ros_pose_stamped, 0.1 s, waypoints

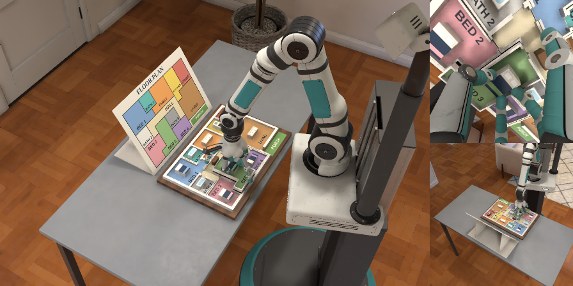R 369 -71 72, -3 1 -100, -36 -93 0, 33, tips 0 -26 147, 89 -29 145, 14 19 146, -14 19 146, -89 -29 145. Base. Camera 238 1097 1505, 11 -66 -75, -99 -17 0
pose: {position: {x: 0.3688, y: -0.0705, z: 0.0718}, orientation: {x: -0.983, y: 0.183, z: 0.015, w: 0.002}}
gripper: {position: 0.0331}
thumb: {thumb_x: 0.0000, thumb_y: -0.0260, thumb_z: 0.1470}
index: {index_x: 0.0893, index_y: -0.0292, index_z: 0.1448}
middle: {middle_x: 0.0144, middle_y: 0.0189, middle_z: 0.1461}
ring: {ring_x: -0.0142, ring_y: 0.0191, ring_z: 0.1464}
little: {little_x: -0.0893, little_y: -0.0292, little_z: 0.1448}
base: {forward: 0.0000, left: 0.0000, turn_left: 0.000}

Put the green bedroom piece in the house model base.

pose: {position: {x: 0.3685, y: -0.0711, z: 0.0685}, orientation: {x: -0.982, y: 0.187, z: 0.007, w: 0.014}}
gripper: {position: 0.0191}
thumb: {thumb_x: 0.0000, thumb_y: -0.0143, thumb_z: 0.1417}
index: {index_x: 0.0894, index_y: -0.0292, index_z: 0.1448}
middle: {middle_x: 0.0139, middle_y: 0.0104, middle_z: 0.1431}
ring: {ring_x: -0.0136, ring_y: 0.0108, ring_z: 0.1433}
little: {little_x: -0.0897, little_y: -0.0294, little_z: 0.1448}
base: {forward: -0.0003, left: -0.0005, turn_left: 0.000}
